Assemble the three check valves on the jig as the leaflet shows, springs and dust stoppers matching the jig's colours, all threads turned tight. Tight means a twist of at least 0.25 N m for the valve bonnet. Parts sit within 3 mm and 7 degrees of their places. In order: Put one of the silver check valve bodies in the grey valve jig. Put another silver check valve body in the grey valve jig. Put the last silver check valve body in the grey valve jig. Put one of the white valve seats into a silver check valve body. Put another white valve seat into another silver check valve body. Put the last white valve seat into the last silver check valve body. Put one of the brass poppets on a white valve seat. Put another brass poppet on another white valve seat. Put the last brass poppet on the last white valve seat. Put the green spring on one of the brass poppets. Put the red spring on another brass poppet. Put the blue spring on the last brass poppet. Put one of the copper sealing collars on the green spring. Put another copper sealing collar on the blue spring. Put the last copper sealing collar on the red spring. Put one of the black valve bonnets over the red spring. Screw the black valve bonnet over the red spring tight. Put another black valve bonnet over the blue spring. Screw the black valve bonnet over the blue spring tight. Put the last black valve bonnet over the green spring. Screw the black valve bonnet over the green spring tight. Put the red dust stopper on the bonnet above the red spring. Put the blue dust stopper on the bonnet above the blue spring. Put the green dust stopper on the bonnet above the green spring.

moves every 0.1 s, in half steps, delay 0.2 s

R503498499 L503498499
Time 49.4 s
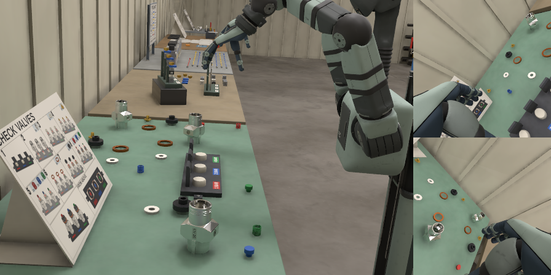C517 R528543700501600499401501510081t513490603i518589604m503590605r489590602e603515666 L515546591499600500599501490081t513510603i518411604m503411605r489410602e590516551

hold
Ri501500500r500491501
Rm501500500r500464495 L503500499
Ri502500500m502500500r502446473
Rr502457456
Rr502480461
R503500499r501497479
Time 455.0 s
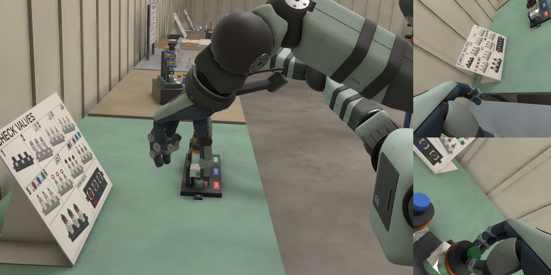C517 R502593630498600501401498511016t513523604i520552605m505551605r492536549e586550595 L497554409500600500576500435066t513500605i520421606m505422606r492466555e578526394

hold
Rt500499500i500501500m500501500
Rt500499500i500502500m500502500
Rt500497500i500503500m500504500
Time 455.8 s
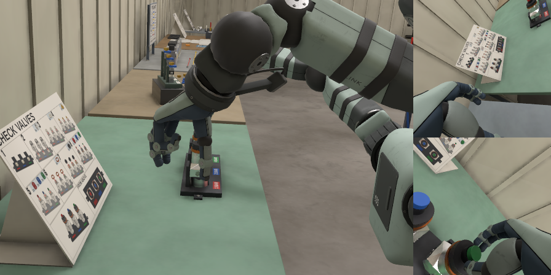C517 R502593630499600501401499511027t512518605i520557605m505557605r492535550e586550595 L497554410500600500576500435066t513500605i520421606m505422606r492466555e578526394

hold
hold
R501482498
R505464498
R521440498
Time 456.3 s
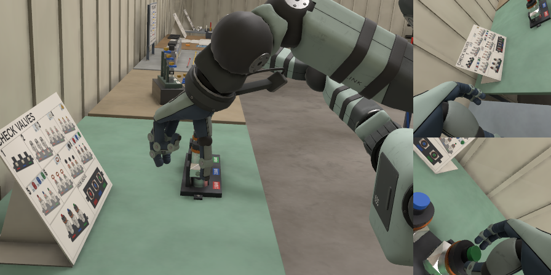C517 R502593630499600501401498511029t513518605i520560605m505560605r492534555e586550595 L497554410500600500576500435066t513500605i520421606m505422606r492466555e578526394

R538422497499500497500
R556416496
R563422495
R554442497
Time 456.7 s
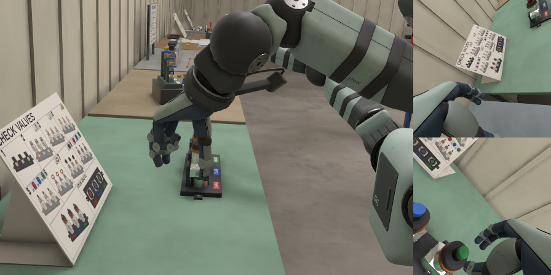C517 R506582630499600501401499511029t513518605i520560605m505560605r492534555e585544590 L497554410500600500576500435066t513500605i520421606m505422606r492466555e578526394

R535464500
R516484498
hold
hold
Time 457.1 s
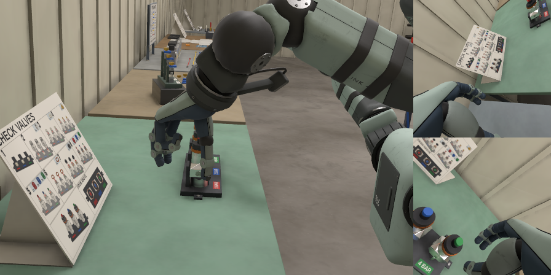C517 R517569630500600501401499510029t513518605i520560605m505560605r492534555e590538588 L497554409500600500576500435066t513500605i520421606m505422606r492466555e578526394

hold
hold
R503498499
hold
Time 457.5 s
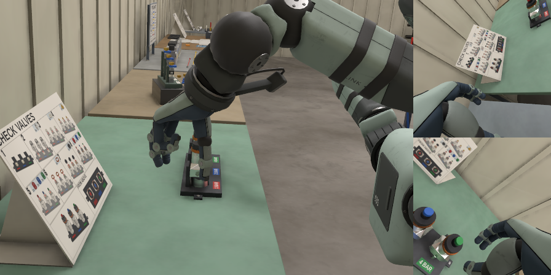C517 R517568630500600500401500511029t513518605i520560605m505560605r492534555e590537588 L497554410500600500576500435066t513500605i520421606m505422606r492466555e578526394

hold
hold
hold
hold
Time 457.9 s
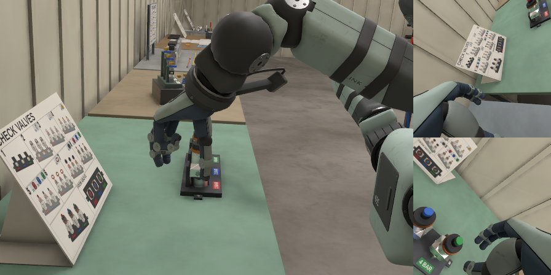C517 R517568630500600500401500511029t513518605i520560605m505560605r492534555e590537588 L497554409500600500576500435066t513500605i520421606m505422606r492466555e578526394

hold
hold
hold
hold
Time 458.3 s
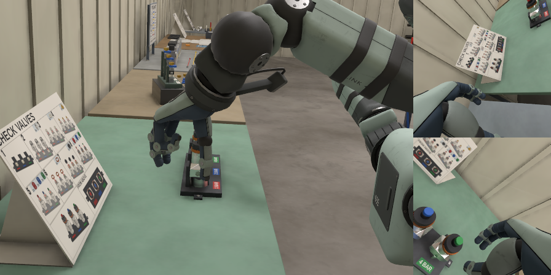C517 R517568630500600500401500511029t513518605i520560605m505560605r492534555e590537588 L497554409500600500576500435066t513500605i520421606m505422606r492466555e578526394

hold
hold
hold
hold
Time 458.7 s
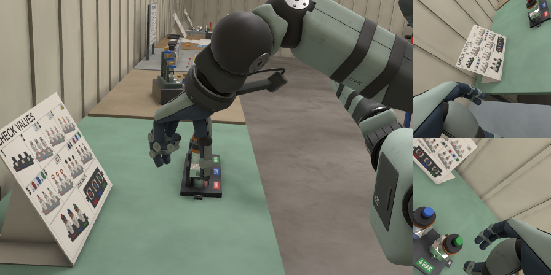C517 R517568630500600500401500511029t513518605i520560605m505560605r492534555e590537588 L497554409500600500576500435066t513500605i520421606m505422606r492466555e578526394

done
